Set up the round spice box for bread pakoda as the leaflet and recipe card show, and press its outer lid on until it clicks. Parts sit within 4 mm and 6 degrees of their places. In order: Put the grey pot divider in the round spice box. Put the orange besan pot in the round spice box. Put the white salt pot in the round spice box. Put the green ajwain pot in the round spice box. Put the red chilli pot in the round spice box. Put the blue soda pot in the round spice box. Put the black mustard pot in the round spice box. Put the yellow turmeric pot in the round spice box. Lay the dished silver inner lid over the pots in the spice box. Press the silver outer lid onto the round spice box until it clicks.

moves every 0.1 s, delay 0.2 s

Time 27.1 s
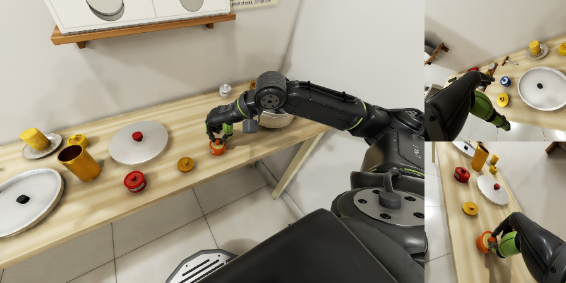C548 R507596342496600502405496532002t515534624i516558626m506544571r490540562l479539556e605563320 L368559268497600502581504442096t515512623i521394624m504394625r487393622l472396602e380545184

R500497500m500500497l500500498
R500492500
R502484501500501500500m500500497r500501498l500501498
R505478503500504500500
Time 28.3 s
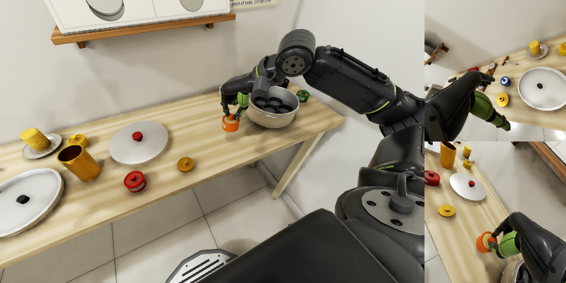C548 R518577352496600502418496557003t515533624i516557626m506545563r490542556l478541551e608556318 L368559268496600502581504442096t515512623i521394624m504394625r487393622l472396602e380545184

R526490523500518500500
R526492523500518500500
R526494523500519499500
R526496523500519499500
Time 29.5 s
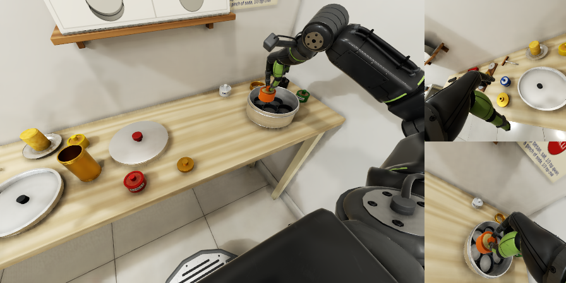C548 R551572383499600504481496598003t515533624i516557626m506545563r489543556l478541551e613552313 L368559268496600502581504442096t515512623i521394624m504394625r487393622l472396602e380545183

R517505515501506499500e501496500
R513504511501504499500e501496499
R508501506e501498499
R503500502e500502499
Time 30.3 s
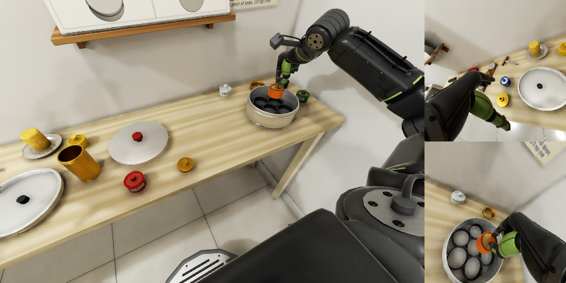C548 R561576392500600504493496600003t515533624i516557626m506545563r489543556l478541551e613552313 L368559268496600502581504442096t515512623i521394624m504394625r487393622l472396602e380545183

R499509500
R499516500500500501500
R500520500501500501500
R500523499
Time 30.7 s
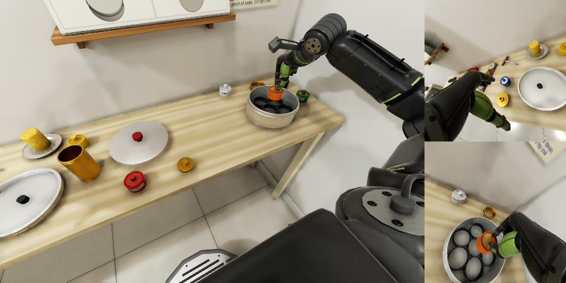C548 R560579392499600504493496600003t515533624i516557626m506545563r489543556l478541551e614552312 L368559268496600502581504442096t515512623i521394624m504394625r487393622l472396602e380545183

R500522499
R500517500
R500513500
R500510500
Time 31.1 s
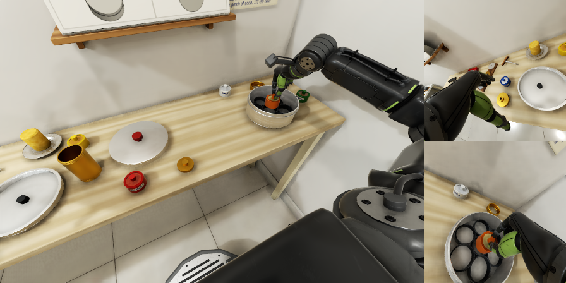C548 R560588392499600505493495600003t515533624i516557626m506545563r489543556l478541551e615552310 L368559268496600502581504442096t515512623i521394624m504394625r487393622l472396602e380545183

R500508500
R500508500
R500508499
R500507499
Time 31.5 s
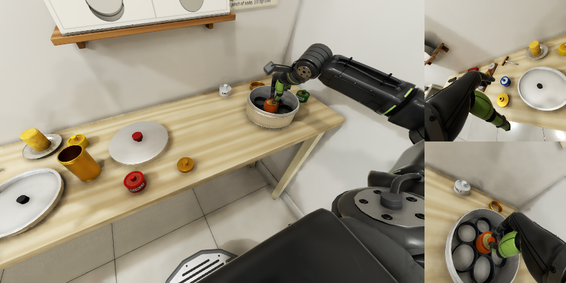C548 R560593392499600505493495600003t515533624i516557626m506545563r489543556l478541551e615553309 L368559268496600502581504442096t515512623i521394624m504394625r487393622l472396602e380545183

R500506500t501511497i502488496
Rt500504499i500496499
Rt500499500i500501500
Rt500497500i499504500
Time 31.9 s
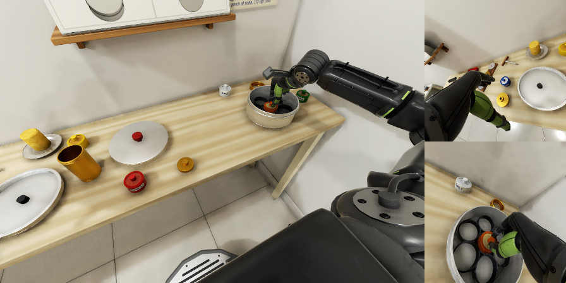C548 R560596392499600505493495600003t515533624i516557626m506545563r489543556l478541551e615553309 L368559268496600502581504442096t515512623i521394624m504394625r487393622l472396602e380545183

Rt500495500i499505500
Rt500495500i499508499m500498503r500498504l500500503
Rt500497500i499505500m500499504r500499503l500499503
Rt500501500i500502500m500499508r500498507l501498506
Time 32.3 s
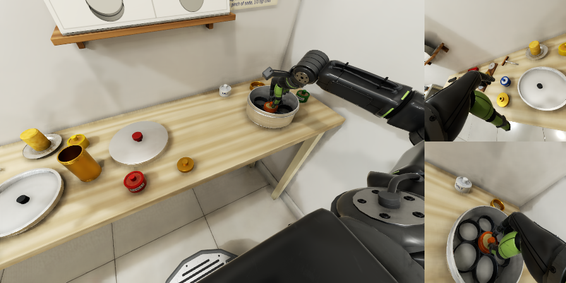C548 R560596392499600505493495600011t515528624i515563626m506545563r490543556l478541551e615553309 L368559268496600502581504442096t515512623i521394624m504394625r487393622l472396602e380545183

Rm500500505r500500504l500499504
Rr500500504
Rm500500502r500500502l500500502
Rm500500502r500500502
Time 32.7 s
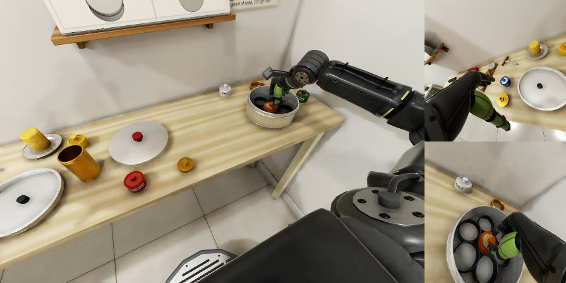C548 R560596392499600505493495600010t515529624i515565626m507543570r490541563l478540557e615553309 L368559268496600502581504442096t515512623i521394624m504394625r487393622l472396602e380545183

Rm500500502
Rm500500502r500500502l501500501
Rm500500502
Rm500500502r500499501
R499499499l500499501
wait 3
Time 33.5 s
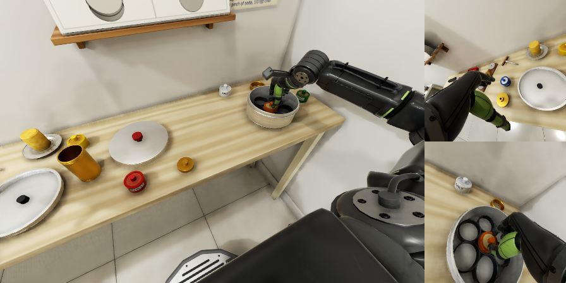C548 R560596392499600505493495600010t515529624i515565626m507543574r490540566l478539559e615553309 L368559268496600502581504442096t515512623i521394624m504394625r487393622l472396602e380545183

R500491500
R500482500
R500471500
R497463501
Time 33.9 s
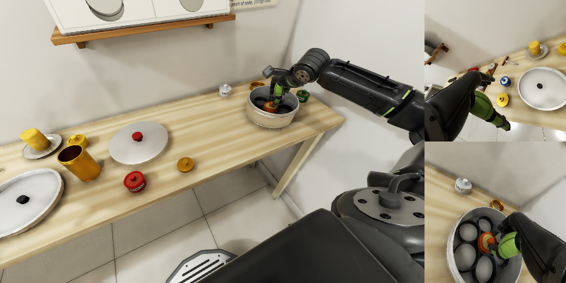C548 R560593392499600505493495600010t515529624i515565626m507543574r490540566l478539560e615553309 L368559268496600502581504442096t515512623i521394624m504394625r487393622l472396602e380545183

R486463509500497500500
R473470519500494500500t500495500i500505500
R463484527499491500500t500494500i500507500e465511536
R459498530499489500500t500494500
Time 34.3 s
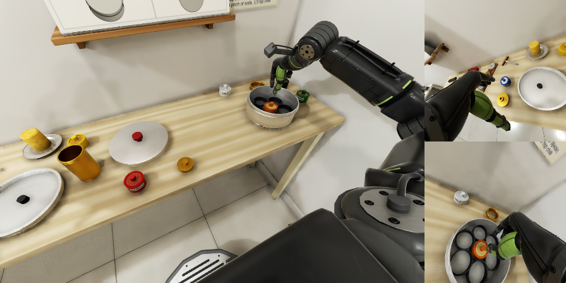C548 R556579395499600505490494599010t515529624i515565626m507543574r490540566l478539560e612554314 L368559268496600503581504442096t515512623i521394624m504394625r487393622l472396602e380545184

R458507531500488500500
R458513530501487500500
R459516529501487500500
R460518528501489500500
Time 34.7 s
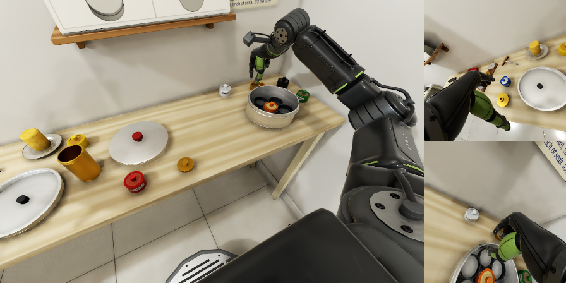C548 R539579407498600504474496597020t515523624i515572626m507543574r490540566l478539560e596558327 L368559268496600502581504442096t515512623i521394624m504394625r487393622l472396602e380545183

R464518526501491500500
R470516523501493500500
R478512517501495500500
R485508511
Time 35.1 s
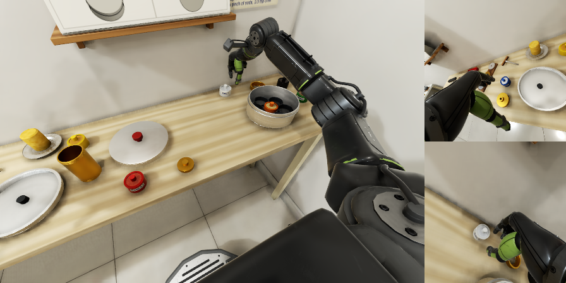C548 R522586418498600503459496591020t515522624i515572626m507543574r490540566l478539560e579561336 L368559268496600502581504442096t515512623i521394624m504394625r487393622l472396602e380545183

R494504505
R499501501501500500500
hold
hold
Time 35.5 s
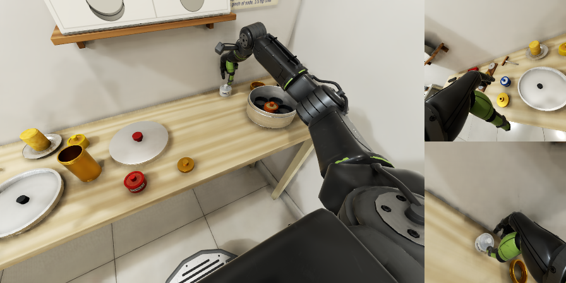C548 R517590422498600504456496590020t515522624i515572626m507543574r490540566l478539560e570562339 L368559267497600502581504442096t515512623i521394624m504394625r487393622l472396602e380545183

R500503502
R500507504
R500512504
R501514502
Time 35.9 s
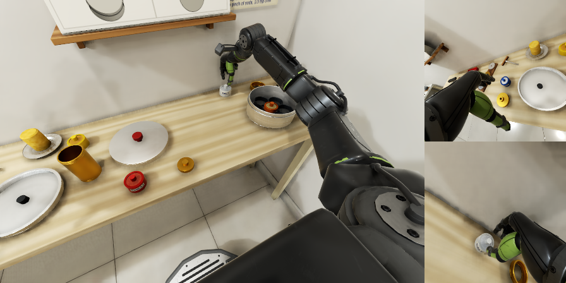C548 R516591423498600504456495590020t515522624i515572626m507543574r490540566l478539560e570562339 L368559267497600502581504442096t515512623i521394624m504394625r487393622l472396602e380545183

R501512501
R501507500
R500502499
R500500499
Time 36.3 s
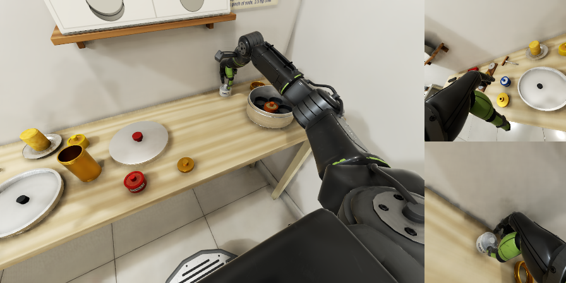C548 R516596424498600504456496590020t515522624i515572626m507543574r490540566l478539560e569564339 L368559267497600502581504442096t515512623i521394624m504394625r487393622l472396602e380545183

hold
Rt500506500i500493499
hold
Ri500494500
Rt500505500i500496500
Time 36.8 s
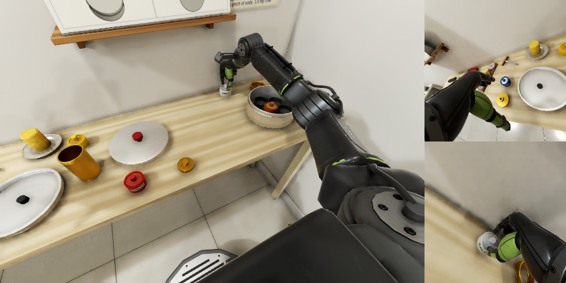C548 R516597424498600504456495590019t515523624i515571626m507543574r490540566l478539560e569565339 L368559267497600502581504442096t515512623i521394624m504394625r487393622l472396602e380545183

Rt500504500i500496500
Rt500504500i500495500
Rt500504500i500495500
Rt500504500i500495500
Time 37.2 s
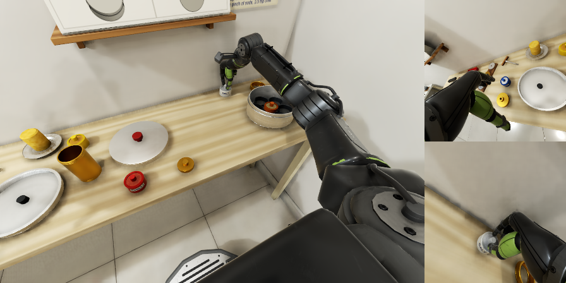C548 R516597424498600504456495590008t515530624i515564625m507543574r490540566l478539560e569565339 L368559267497600502581504442096t515512623i521394624m504394625r487393622l472396602e380545183

Rt500505500i501495500
Rt501503499i501496499
Rt501509497i502491497m500500498r500500498l501501498
Rt501514495i502486494m500500497r500500497
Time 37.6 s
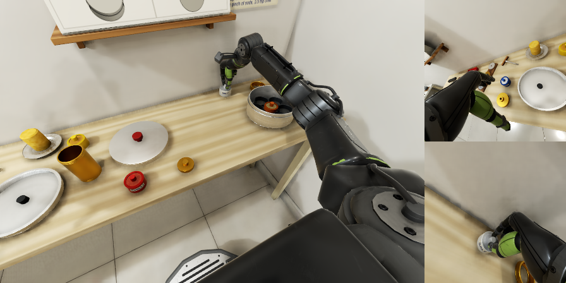C548 R516597424498600504456495590004t515533625i516560626m507543574r490540566l478539560e569565339 L368559267497600502581504442096t515512623i521394624m504394625r487393622l472396602e380545183

Rl501501497
Rt501515495i502486495m500500497r500500497l501500497
Rm500500497r500500497l501500498
Rm500500497l500500498
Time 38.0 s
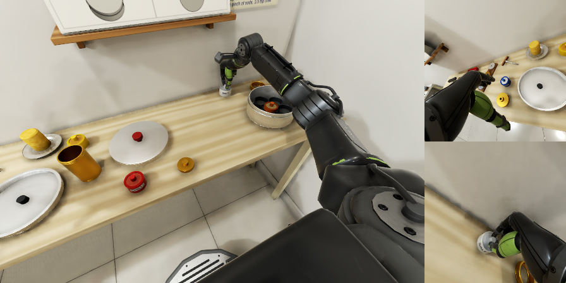C548 R516597424498600504456495590002t515534624i516558625m507543571r490540563l479540557e569565339 L368559267497600502581504442096t515512623i521394624m504394625r487393622l472396602e380545183

Rm500500497r500500497l500500498
hold
Rm500500497r500501497l500501498
R501498499
Rm500500497r500501498l500501498
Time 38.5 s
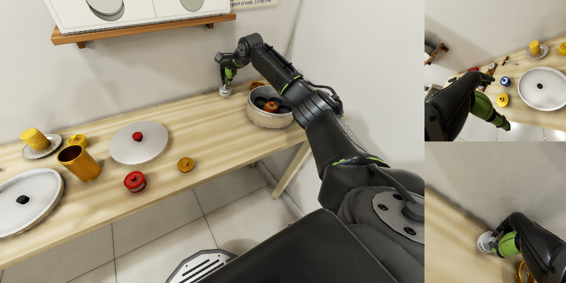C548 R516597424498600504456495590002t515534624i516558625m507544567r490540559l479540554e569565339 L368559267497600502581504442096t515512623i521394624m504394625r487393622l472396602e380545183

R501498499
hold
Rt502514496m500501498r500501499l500501499
hold
R501496499
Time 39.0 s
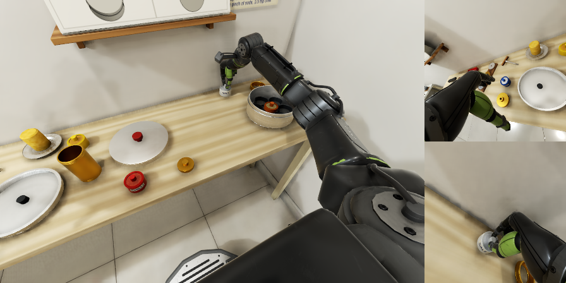C548 R516596424498600504456495590002t515534624i516558625m507544564r490541557l478541552e569565339 L368559267497600502581504442096t515512623i521394624m504394625r487393622l472396602e380545183

R501492499r500501499
R502487497500501500500
R505483492500503500500
R508479487500507500500
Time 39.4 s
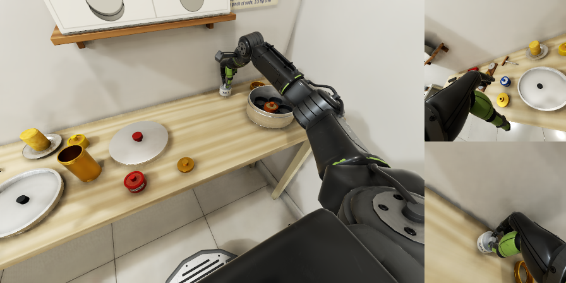C548 R516595424498600504456495590003t515534624i516558625m507545562r490542556l478542551e569564339 L368559267497600502581504442096t515512623i521394624m504394625r487393622l472396602e380545183

R510478483500510500500e519491496
R510477481500512500500e517492496
R511477481499513500500e514493496
R512478481499515500500
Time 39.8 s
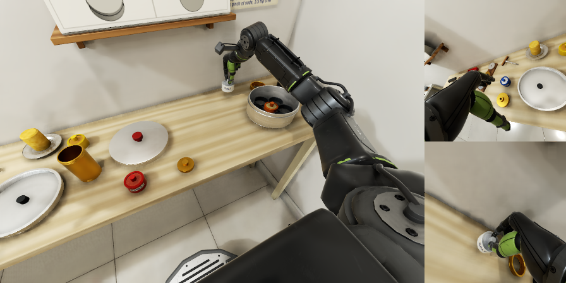C548 R519587419498600505465495593003t515534624i516558625m507545562r490543556l478542551e575561338 L368559267497600502581504442096t515512623i521394624m504394625r487393622l472396602e380545183

R513479482500516500500
R514479482500517500500
R516479482499518500500
R519481484499518500500
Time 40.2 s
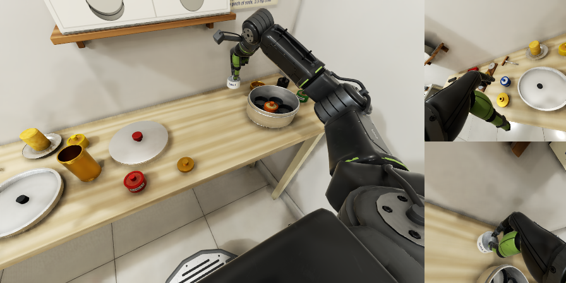C548 R525577411499600505489495599003t515534624i516558625m507545562r490543556l478542551e581558336 L368559268497600502581504442096t515512623i521394624m504394625r487393622l472396602e380545183

R522484486499517500500
R525490489500517500500
R528496493500516499500
R529503497499515499500
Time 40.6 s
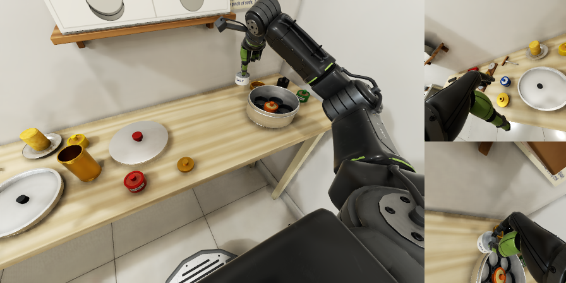C548 R533570405500600505515495599003t515534624i516558625m507545562r490543556l478542551e585556335 L368559268497600502581504442096t515512623i521394624m504394625r487393622l472396602e380545183

R530506499499514500500
R527509500500512500500
R524508500500509500500
R519507500500506500500
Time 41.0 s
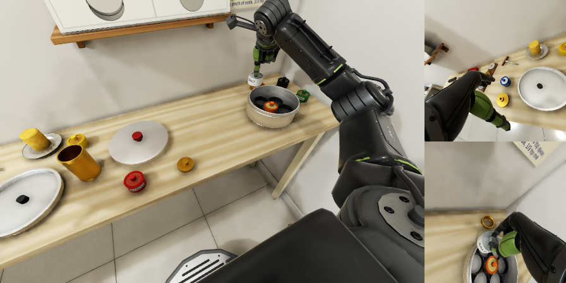C548 R545572404501600504536496593003t515534624i516558625m507545562r490543556l478542551e589556332 L368559268497600502581504442096t515512623i521394624m504394625r487393622l472396602e380545183

R515505500500504500500
R508502499
R504500499500501500500
hold
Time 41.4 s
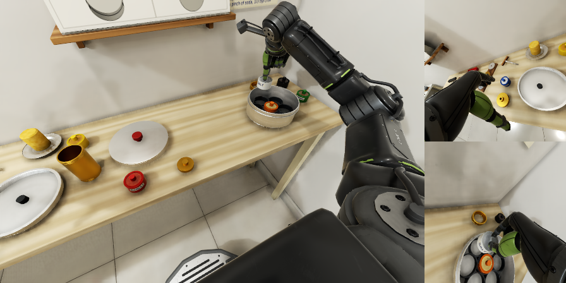C548 R553575404501600504544496590003t515534624i516558625m507545562r490543556l478542551e592557330 L368559268496600502581504442096t515512623i521394624m504394625r487393622l472396602e380545183

hold
hold
R500503499
R500508500
R500515500
